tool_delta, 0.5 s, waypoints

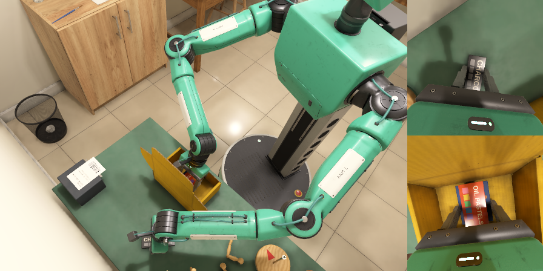R 7 1002 423, -25 93 -26, -73 -1 68, 73. L -102 1017 204, -28 96 -2, -9 0 100, 39. Base. Camera 1034, 6 84 54, 100 -7 0

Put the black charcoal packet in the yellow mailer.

R511501462500501500501 L506505457500500500498 B500500500
